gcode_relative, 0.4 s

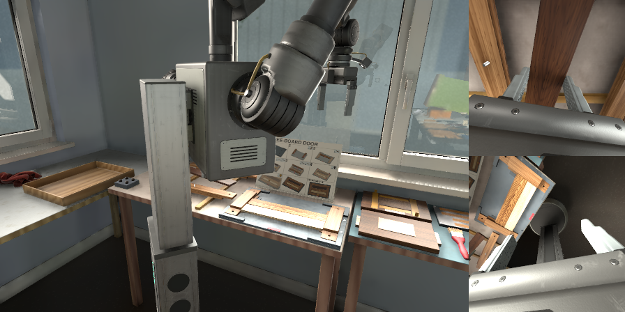R 378 -79 477, 0 0 -100, 0 -100 0, 110. L 160 548 72, 0 0 -100, 87 49 0, 57. Base. Camera -207 -756 593, 35 89 -30, 93 -36 0

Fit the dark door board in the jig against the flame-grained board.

T2 G91 G1 X38.5 Y-69.5 Z18.7 A-0.1 B0.0 C-15.4 S47.4
